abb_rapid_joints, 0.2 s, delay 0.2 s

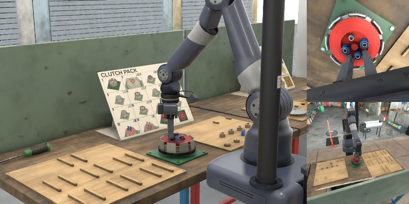R joints -14 31 105 0 44 -38, 422 92 941, 0 0 -100, -79 61 0, 23. Torso joints 546. Base. Camera -756 1048 1422, 78 -58 -23, -60 -80 -2
MoveAbsJ [-14.1,31.2,105.2,-0.1,43.6,-38.1], vmax, fine, tool0;
g_MoveTo 22.9;
Set_torso [546.3];
Set_base [0.0,0.0,0.0];

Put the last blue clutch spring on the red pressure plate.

MoveAbsJ [-11.5,28.3,105.6,-0.1,46.1,-40.7], vmax, fine, tool0;
g_MoveTo 28.9;
Set_base [0.0,0.1,0.0];
